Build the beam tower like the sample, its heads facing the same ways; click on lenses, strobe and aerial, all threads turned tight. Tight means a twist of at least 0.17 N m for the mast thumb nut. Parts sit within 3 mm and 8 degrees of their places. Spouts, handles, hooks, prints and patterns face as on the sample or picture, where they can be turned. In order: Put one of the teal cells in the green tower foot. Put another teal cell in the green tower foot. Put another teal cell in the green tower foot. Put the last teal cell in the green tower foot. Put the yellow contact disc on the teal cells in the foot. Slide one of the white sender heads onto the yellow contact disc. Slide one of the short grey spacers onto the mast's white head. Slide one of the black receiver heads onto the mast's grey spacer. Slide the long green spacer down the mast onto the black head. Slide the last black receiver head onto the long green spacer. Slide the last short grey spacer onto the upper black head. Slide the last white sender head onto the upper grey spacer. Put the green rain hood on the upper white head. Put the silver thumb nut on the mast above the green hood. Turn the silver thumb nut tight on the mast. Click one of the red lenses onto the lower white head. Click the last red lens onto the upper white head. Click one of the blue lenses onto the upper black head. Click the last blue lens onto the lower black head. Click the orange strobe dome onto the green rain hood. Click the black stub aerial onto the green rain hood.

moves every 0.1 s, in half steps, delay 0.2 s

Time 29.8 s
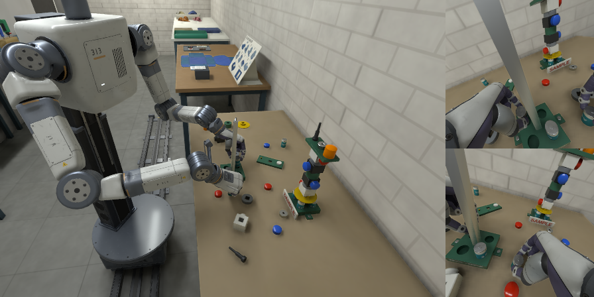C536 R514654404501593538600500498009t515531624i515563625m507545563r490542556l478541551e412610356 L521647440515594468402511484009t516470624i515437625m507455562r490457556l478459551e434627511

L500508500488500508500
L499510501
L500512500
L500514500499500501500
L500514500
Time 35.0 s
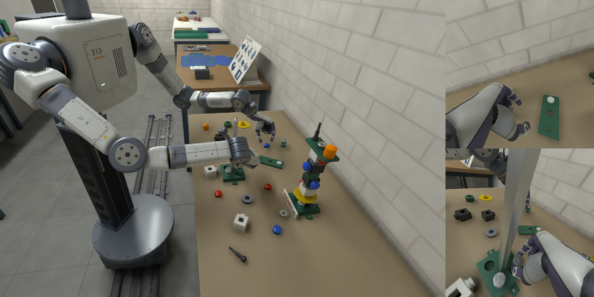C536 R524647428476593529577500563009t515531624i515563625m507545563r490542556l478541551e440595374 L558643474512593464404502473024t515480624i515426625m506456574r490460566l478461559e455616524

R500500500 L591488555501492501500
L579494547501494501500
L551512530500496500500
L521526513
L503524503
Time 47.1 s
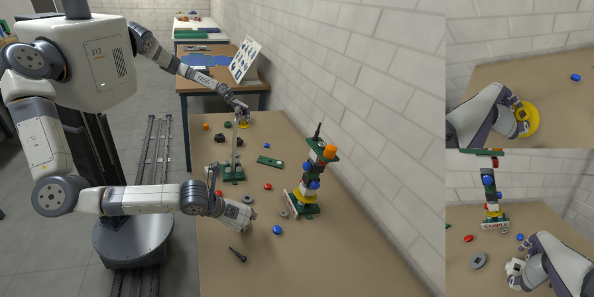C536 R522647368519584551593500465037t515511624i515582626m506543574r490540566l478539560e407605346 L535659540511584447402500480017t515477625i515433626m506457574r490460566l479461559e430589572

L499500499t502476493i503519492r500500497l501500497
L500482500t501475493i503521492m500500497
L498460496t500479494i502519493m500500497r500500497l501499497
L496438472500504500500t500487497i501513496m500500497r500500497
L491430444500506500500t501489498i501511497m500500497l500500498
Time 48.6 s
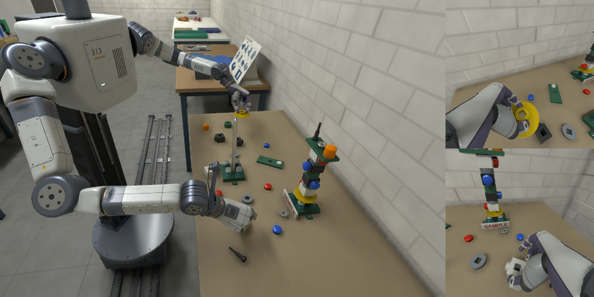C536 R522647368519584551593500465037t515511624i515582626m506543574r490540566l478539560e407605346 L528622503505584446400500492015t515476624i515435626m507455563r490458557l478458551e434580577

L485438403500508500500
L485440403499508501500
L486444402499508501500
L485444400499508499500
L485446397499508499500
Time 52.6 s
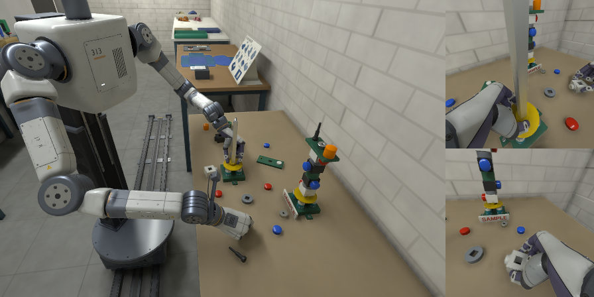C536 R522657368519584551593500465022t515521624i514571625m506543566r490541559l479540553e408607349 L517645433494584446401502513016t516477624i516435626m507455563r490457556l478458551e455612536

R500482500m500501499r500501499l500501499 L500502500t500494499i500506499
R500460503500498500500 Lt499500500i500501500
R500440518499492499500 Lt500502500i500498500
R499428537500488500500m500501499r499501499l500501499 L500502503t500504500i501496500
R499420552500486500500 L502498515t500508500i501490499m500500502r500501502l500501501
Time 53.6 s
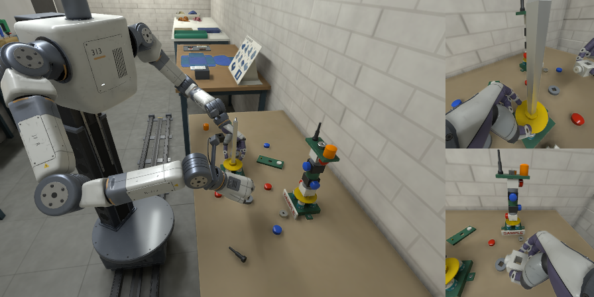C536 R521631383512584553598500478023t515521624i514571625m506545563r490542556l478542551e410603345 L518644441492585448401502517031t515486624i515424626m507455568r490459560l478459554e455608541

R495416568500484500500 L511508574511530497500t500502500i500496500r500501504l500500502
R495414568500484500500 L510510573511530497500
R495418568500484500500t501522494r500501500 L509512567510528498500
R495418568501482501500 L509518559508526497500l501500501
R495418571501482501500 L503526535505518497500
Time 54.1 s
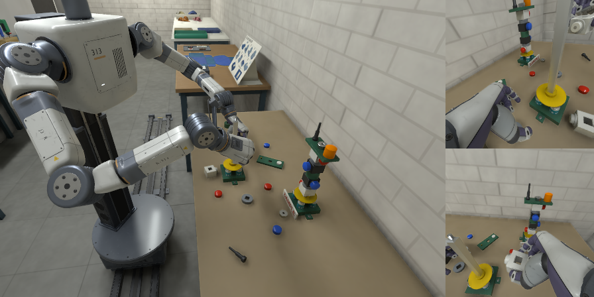C536 R519609401504584554600500493023t515521624i514571625m506545563r490542556l478542551e419597346 L520645460483590460409501542038t515489624i515417626m507456574r490460565l478460558e461590557

R495420571500484500500 L501530511503508500500
R494422575500484500500 L500520500
R496428577500484500500
R494446581501484499500
R494470575501486499500
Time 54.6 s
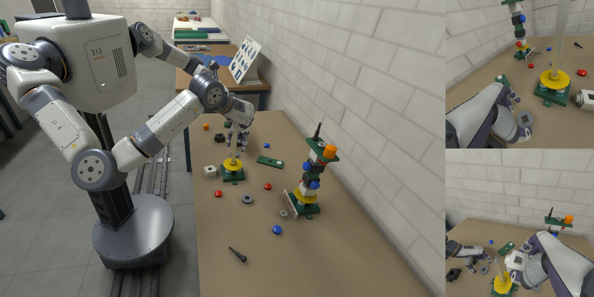C536 R518588420496584554600500508022t515521624i514571625m506545563r490543556l478542551e432589351 L521651466480591465414501551038t515490624i515417626m507456574r490460566l479460559e462585560

R496502550501490501500
R500524518
R500524500
hold
hold
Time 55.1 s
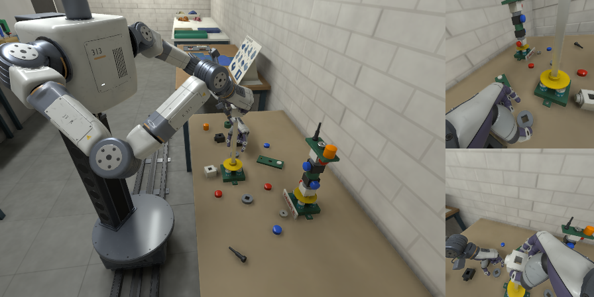C536 R517586433491584554599501516022t515521624i514571625m506545563r490543556l478542551e440586359 L521651466480591465414501551038t515490624i515417626m507456574r490460566l479460559e462585560

hold
hold
hold
R500512500501500499500 L499512501
R499524501503500500500 L500524503
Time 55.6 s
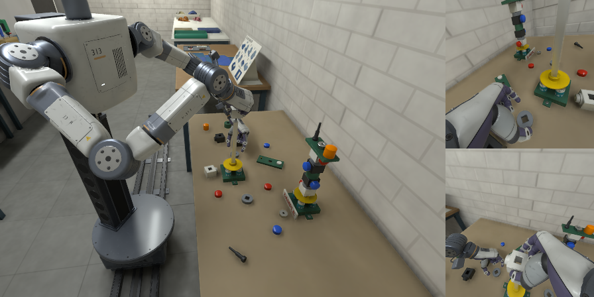C536 R517586433491584554599500516022t515521624i514571625m506545563r490543556l478542551e439587359 L521651466480591465414501551038t515490624i515417626m507456574r490460566l479460559e462585560

R499528501 L500536503
R500524500 L500538500t500495500i500505500
R500520500 L500534500
R500520500 L500522500i500505500
R500526500 L500510500t500496500i500505500
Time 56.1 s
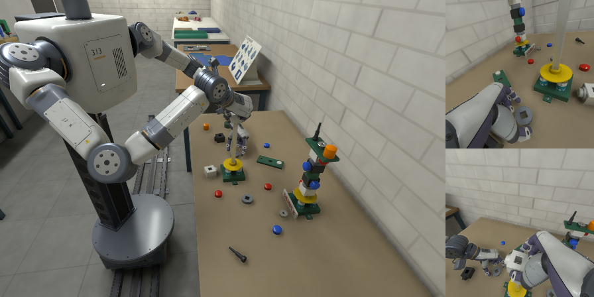C536 R516592433491583555599500516022t515521624i514571625m506545563r490543556l478542551e437590359 L521658467480591465414500551035t515488625i515419626m507456574r490460566l479460559e461588558

R500536500 Li500505500
R500554500 Lt500496500i500505500
R500572500 L500504500t500496500i500506500
R501590499 Lt500495500i500506500
R501598499 Lt499495500i500506500
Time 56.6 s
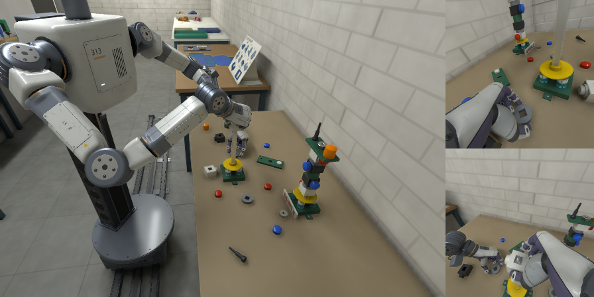C536 R516602433491583555599500516022t514521624i514571625m506545563r490543556l478542551e434594359 L521660467480591465414500551028t516484625i515426626m507456574r490460566l479460559e461589557

R500602500e471532506 Lt499495499i500505499
R500602500 Lt500486498i502512497m500500498r500499498l500500498
R500592500 Lt501478495i503520494m500500497r500500497
R500580500 Lt501476495i503520494m500500497l500500497
R500558500 L500502500500500500500t501475495i503521494m500500497r500500497
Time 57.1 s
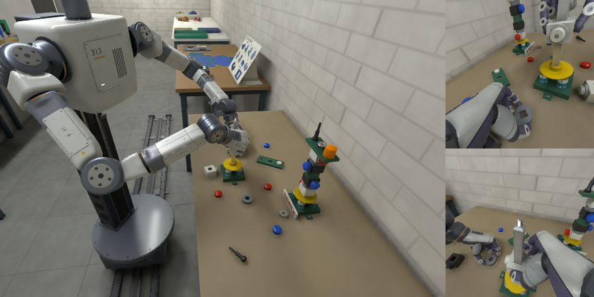C536 R516627433491583555599500517022t514521624i514571626m506545563r490543556l478542551e427603361 L521660467480591465414500551025t516484625i515430625m507456573r490460565l479460558e461589557

R500542500 Lt500477495m500500497r500500497l501499498
R500524500 Li502521494m500500497l501499498
R500514500 Lt501477495m500500497r500500497l500499498
hold
Lm500500497r500499497l500500498
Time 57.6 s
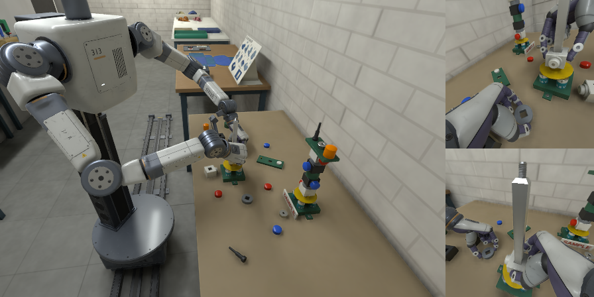C536 R516639433491583555599500516022t514521624i514571626m506545563r490543556l478542551e424607364 L520660467479591465414500551024t516483624i515431625m507456568r491460561l479459555e461589557

hold
Lm500500497l500499498
Lm500499498r499499499
R500502500t500511498i502488498 L500492500
Rt500501500i500499500 L500474500
R500502500t500498500i500502500 L503450500500506500500t500480496i503518495m500499499r500499499l500500499
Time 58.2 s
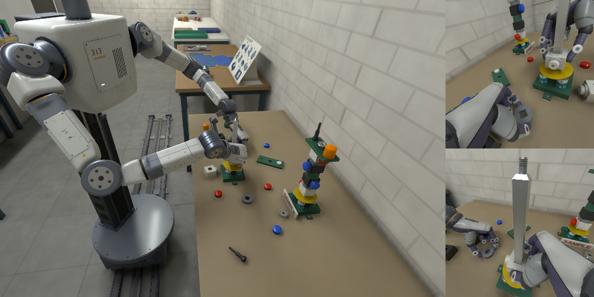C536 R516640433491583555599500516022t514521624i514571626m506545563r490543556l478542551e424607364 L520660467479591465414500551024t516483624i515431625m507456563r490459557l478458552e461589557

Rt500496500i500504500 L501426499500516500500t500487498i502512498
R502500489t500492500i500508500m500499503r500499502l500499501 L501412493500524500500t500489498i502510498r500499499
R506492473m500499507r500500504l501497503 L502404483500530500500
R501488448t500493500i500508500m500498507r500499504l500499504 L500402473500532500500
R489490428499500499500t501497500m500499507r500497504l501499503 L497402468500532500500t500488498i501512497
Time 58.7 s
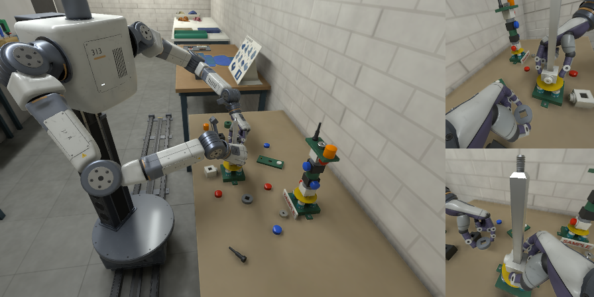C536 R517640432491583555599500516032t514515624i514578626m506544564r490542557l478541551e423607364 L520644466476592468421500561025t515483624i515430626m507455562r490457556l478458551e464583560

R473498414496500499500m500500505r500498504l501500505 L497402465499532501500t501489499i501511498
R456506412496500499500r500499505 L498404463499530501500
R446512408496502499500r500500504l500500504 L498404463501530501500
R440514408496502499500i501500500m500500501 L497408462501532501500e546482461
R438514407494502500500 L498406458500532500500
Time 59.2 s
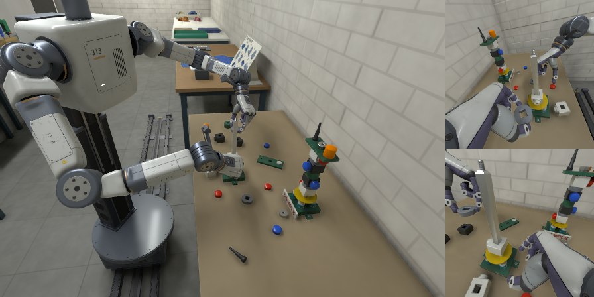C536 R510639412492585553599500516039t515510624i514584626m506543573r490540564l479539558e416605353 L520618458468591476441501581025t515483625i515430626m507455562r490457556l478458551e472578556

R437514408494500500500e429480441 L496408451500532500500
R439514413494500500500e431476446 L494416444500530500500
R439516410494500500500 L495422437499530501500
R437516411496500499500 L492434431500530503500
R437516408496502499500 L493446427500528500500
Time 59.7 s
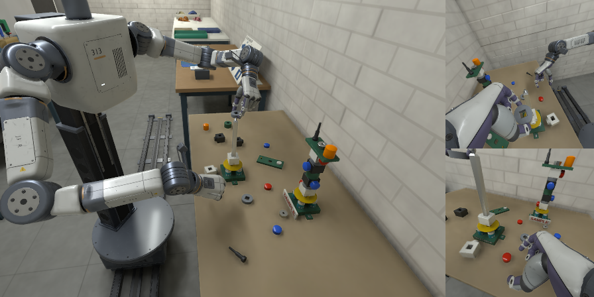C536 R494643388493587548599500515039t515510624i515584626m506543574r490540566l478539559e397602338 L518595446463592486466500594025t515483625i515430626m507455562r490457556l478458551e484573543

R437516411496502499500 L494474441500522500500
R437516411494500500500 L498508469500512500500
R436514413494500500500 L500526492
R437514414494500500500
R440514414494502500500
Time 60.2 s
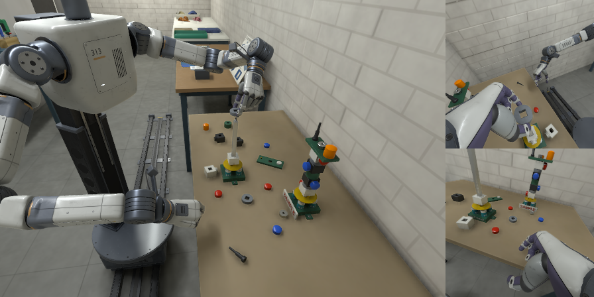C536 R478647364494589544599499514039t515510624i515584626m506543574r490540566l478539559e378595328 L517588432460591494484500599025t515483625i515430626m507455562r490457556l478458551e493571525

R445514418
R452512430497500500500 L500500500
R465510449497500500500
R479506470
R489502488
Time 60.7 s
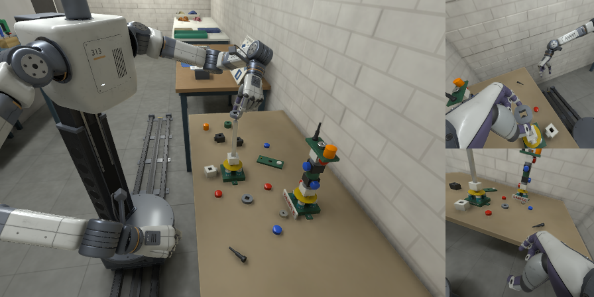C536 R464650344495591541599500513039t515510624i515584626m506543574r490540566l478539559e364586323 L517589433460591493484500599025t515483625i515430626m507455562r490457556l478458551e493572525

hold
hold
hold
L501514499
L503524497
L501528499499502501500
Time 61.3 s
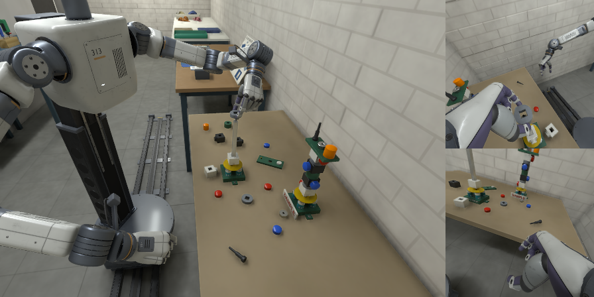C536 R461651342495591541599500513039t515510624i515584626m506543574r490540566l478539559e362585323 L517589433460591493484500599025t515483625i515430626m507455562r490457556l478458551e493572525

L501524499
L500520500499500499500
L499518499
L500526500
L500538500
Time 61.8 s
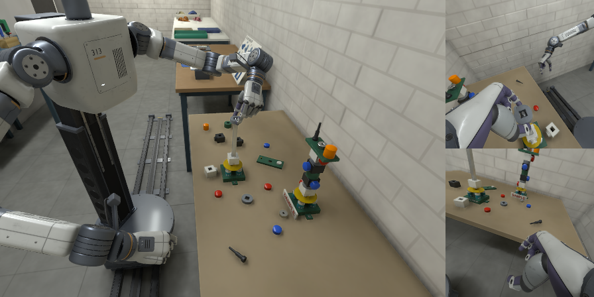C536 R462651342495591541599500513039t515510624i515584626m506543574r490540566l478539559e362585323 L517595432460591493485501599025t515483625i515430626m507455562r490457556l478458551e492575525

L500558500
L500576500
L500594500e484530499
L500602500e483532498
L500598500
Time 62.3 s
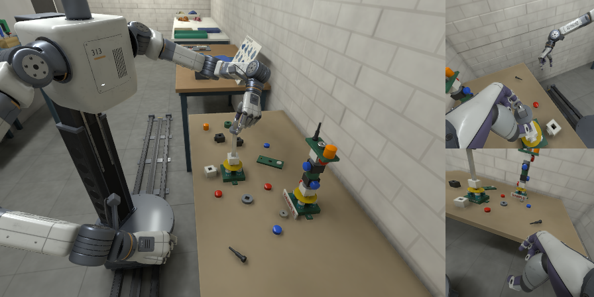C536 R462651342495591541599500513039t515510624i515584626m506543574r490540566l478539559e362585323 L517608432460591493484501599025t515483625i515430626m507455562r490457556l478458551e489580525

R500502500 L500586500
L500564500
L500544500
L500526500
L500514500
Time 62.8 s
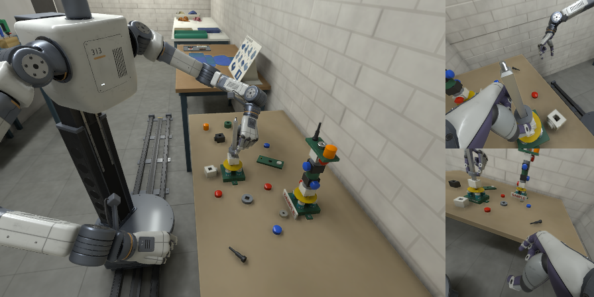C536 R462651342495591541599500513039t515510624i515584626m506543574r490540566l478539559e362585323 L517630432460591493484501599025t515483625i515430626m507455562r490457556l478458551e485588524

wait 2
L500502500t500491499i501508498
L500504500t500497500i500503500
Lt500501500i500499500
L503502500t500503500i500497500
L519496503t500505500i500495500
L537490509500496500500t499507500i500489500m500501505r500500503l500502504
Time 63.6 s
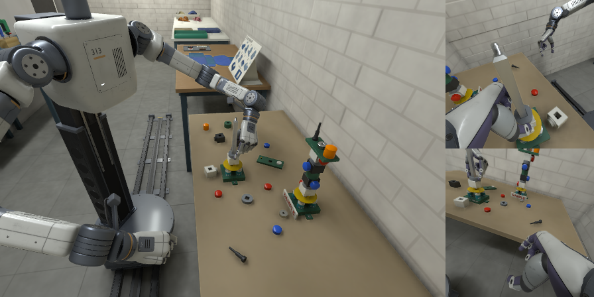C536 R461651342495591541599500513039t515510624i515584626m506543574r490540566l478539559e362585323 L517634432460591493484501599027t516484625i515429626m507455562r490457556l478458551e484589523

L543488518499482501500t499503500i500492500m500502507r500501504l500501503
L538492526497470503500m500501508r500502507l501502506
R500498500499500499500 L525498541496462502500t500505500i500492500m499501507r500501504
L513504552496460502500r500500504l500500503
L503508556497460503500r500500502l500500502e466496577
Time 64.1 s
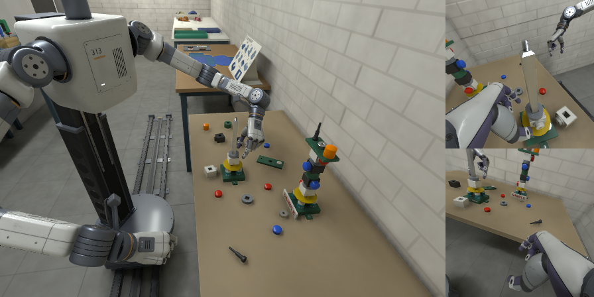C536 R462651342495591541599500513039t515510624i515584626m506543574r490540566l478539559e362585323 L525633435460591488473501596037t515489625i515419626m507456569r490459560l478460554e485588525

L500508554497460503500i500499499m500500501r500500502e464492576
R500502500 L500510554496460502500r500500502e461490573
L497510554496460502500r500500502l501500501
L497510554497460503500r500501501
L496510555497460503500r500501501
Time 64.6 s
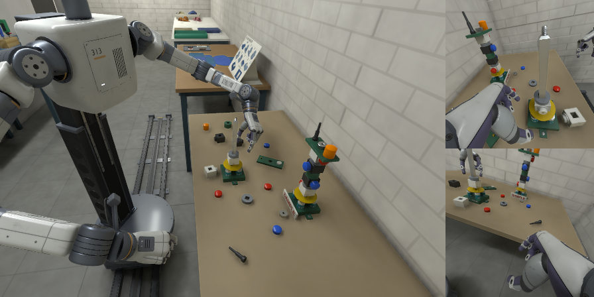C536 R462651342495591540599499513039t515510624i515584626m506543574r490540566l478539559e362585323 L527634448466590471441503581045t515495625i515413625m506457574r490459565l478461558e476587543

L496510553496462502500l500500501
L494512554496460502500
L496512553496460504500
L494510554496460504500
L496510553497462503500
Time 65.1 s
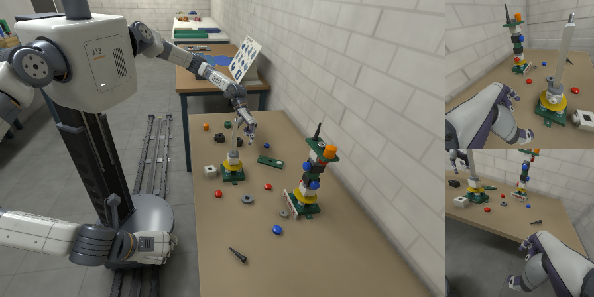C536 R462651342495591540599499513039t515510624i515584626m506543574r490540566l478539559e362585323 L527637462477588458416504555045t515495625i515412625m506457574r490460566l479461560e466583559

L494512551497460503500
L496512553496460502500
L494510551496460502500
L496510553497460503500
L494512551497460503500
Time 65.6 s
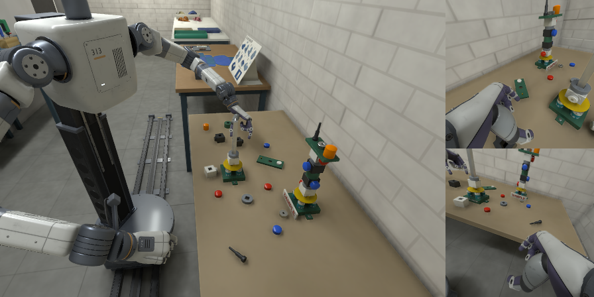C536 R462651342495591540599499513039t515510624i515584626m506543574r490540566l478539559e362585323 L526640475491586450403503522045t515495625i515412625m506457574r490460566l479461560e456579568

L494514551497460503500
L495518547497462503500
L497526533497472503500
L498534514499482501500
L499526504
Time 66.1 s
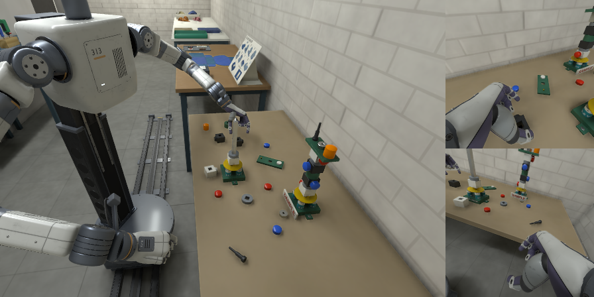C536 R462651342495591540599499513039t515510624i515584626m506543574r490540566l478539559e362585323 L525643489508584447401501487045t515495625i515412625m506457574r490460566l479461560e444582572

L500510500
L500500500500500500500
hold
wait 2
L501512499
L500526497
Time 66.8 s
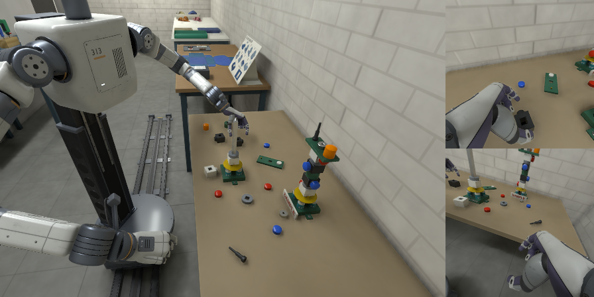C536 R462651342495592540599499513039t515510624i515584626m506543574r490540566l478539559e362585323 L525647490511584447402500479045t515495625i515412625m506457574r490460566l479461560e440587570

L499538499
L500540500499500499500t500497499i500506500
L501536501
L500526500t500497500i501506501
L500512500t500495500i501506500
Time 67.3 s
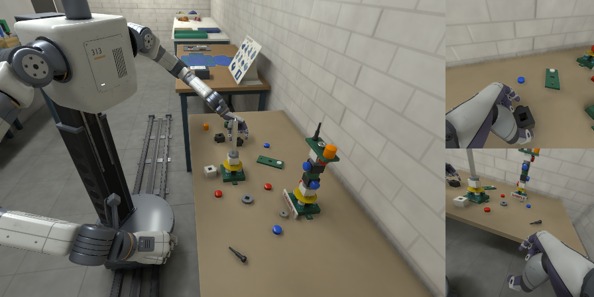C536 R462651342495592540599499513039t515510624i515584626m506543574r490540566l478539559e362585323 L525655490512584447402500479042t515493624i515415625m506457574r490460566l479461560e439592568

Lt500495500i500505500
Li500505500
Lt500496500i500505500
Lt500497500i500503500
Lt501489499i501510498m500500498r500500498l500500498
Lt501480497i502518496m500500497r500500497
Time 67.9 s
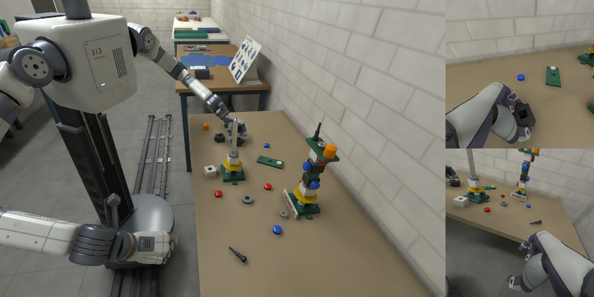C536 R462651342495592540599499513039t515510624i515584626m506543574r490540566l478539559e362585323 L525657490512584447402500479033t515488624i515423626m506457574r490460566l479461560e438594567

L500496500t501478497i502521496m500500497l501500497
L500478500500502500500t501476496i502522495m500500497r500500497
L501458496500508500500t502477496m500500497r500500497l501499497
L506444481500520500500m500500497r500500497
L511436464500532500500m500500497r500500497l500500498
L513434453500538500500m500500497r500500497l500500498
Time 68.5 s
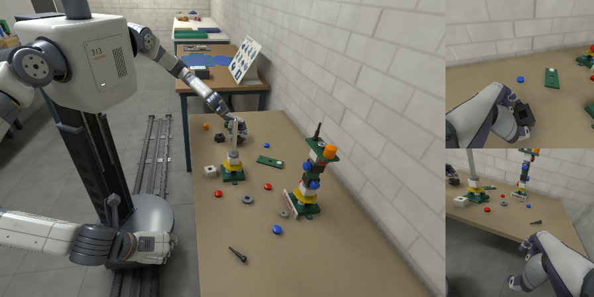C536 R462651342495592540599499513039t515510624i515584626m506543574r490540566l478539559e362585323 L525653490510584446402500481030t515486624i515425625m506457569r490460562l479460556e440591569

L513434450500540500500
L513436447500540500500m500500497r500499498l500499498
L513436447500538500500
L514434445499540501500
L513436444499540501500m500499499r499499499l500499499
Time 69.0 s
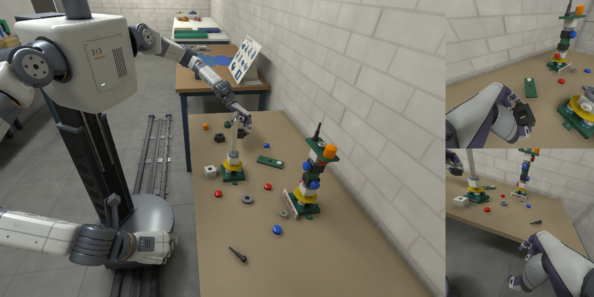C536 R462651342495592540599500513039t515510624i515584626m506543574r490540566l478539559e362585323 L527637478493584446401500513030t515486624i515425625m506457565r490460558l479460553e455577570

L512436441500540500500
L512438441500540500500
L512434441500542500500m500499499r500499499l500500499
L510434441500542500500
L507436442500540500500
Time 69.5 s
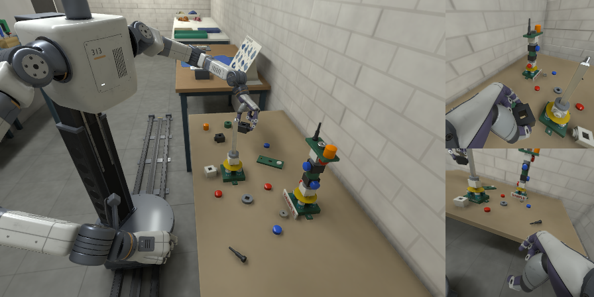C536 R462651342495592540599499513039t515510624i515584626m506543574r490540566l478539559e362585323 L530621464475584452411500547031t515486624i515425625m506456563r490459557l478458552e467576562

L505436443500540500500
L501436442499540499500
L498436442499540499500
L493438442500538500500
L486436444500540500500
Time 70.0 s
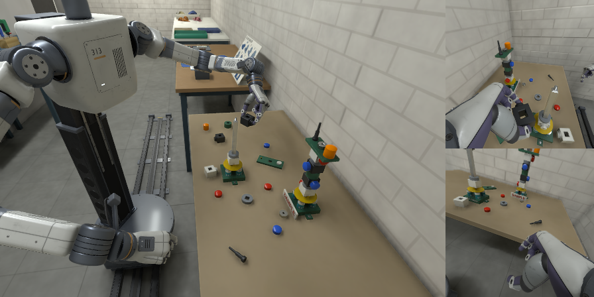C536 R462651342495592540599500513039t515510624i515584626m506543574r490540566l478539559e362585323 L531604449459584464434500575031t515486624i515425625m506455562r490458556l478458551e481578545

L473438449500540500500
L462442452500540500500e534472442
L452450457500538500500
L450462463500536500500
L463492475500526500500
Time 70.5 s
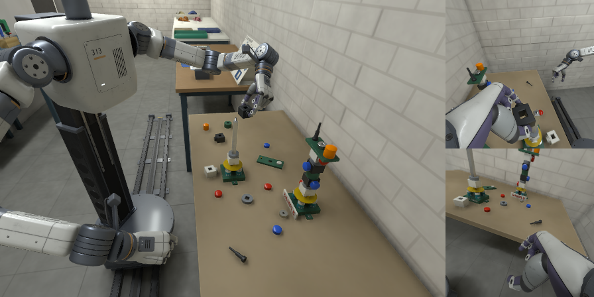C536 R462651342495592540599500513039t515510624i515584626m506543574r490540566l478539559e362585323 L525588436449584481465501594031t515486624i515425625m506455562r490458556l478458551e492573527

L482518490501514501500
L496524499
hold
hold
hold
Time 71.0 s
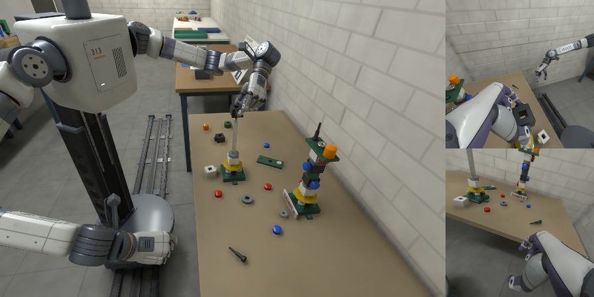C536 R462651342495591540599499513039t515510624i515584626m506543574r490540566l478539559e362585323 L517586431446584492484500599031t515486624i515425625m506455562r490458556l478458551e494572520

L499512499497500500500
L499524499496502502500
L497528500
L500524500
L500520500
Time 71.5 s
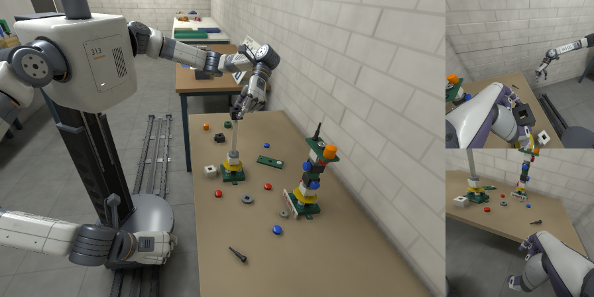C536 R462651342495592540599499513039t515510624i515584626m506543574r490540566l478539559e362585323 L517589431446584490485501599031t515486624i515425625m506455562r490458556l478458551e493574521

L500518500
L500524500
L500534500
L500552500
L500570500
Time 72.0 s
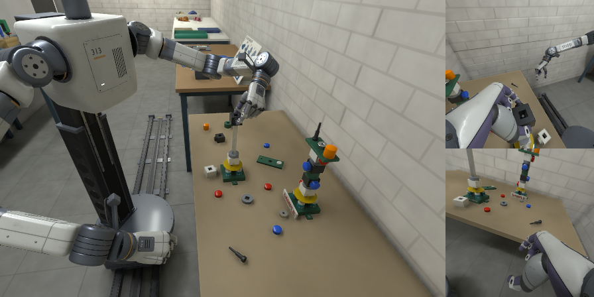C536 R462651342495592540599499513039t515510624i515584626m506543574r490540566l478539559e362585323 L517595431445583490485502599031t515486624i515425625m506455562r490458556l478458551e492577521

L500588500
L499594499e486530498
L500590500
L500578500t500477496r500499499
L500558500
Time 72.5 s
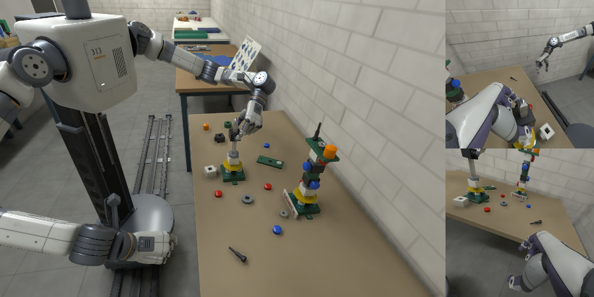C536 R462651342495592540599499513039t515510624i515584626m506543574r490540566l478539559e362585323 L517614431445583491485501599031t515486624i515425625m506455562r490458556l478458551e489584520

L500540500
L500524500
L500514500
hold
hold
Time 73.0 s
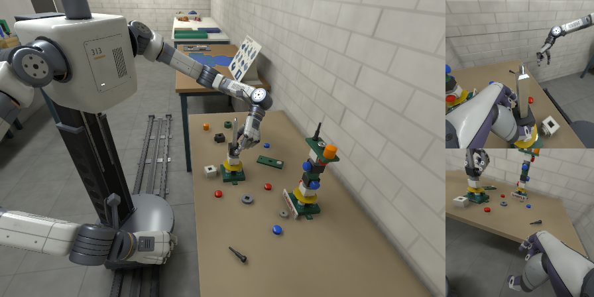C536 R462651342495592540599499513039t515510624i515584626m506543574r490540566l478539559e362585323 L517628431445583490485502599031t514486624i515425625m506455562r490457556l478458551e486589519

L500502500t501483498i502517497
L500504500t501494500i501506500
Lt500501500i500499500
L503502500t499503500i500497500
L519496503t499505500i500495500
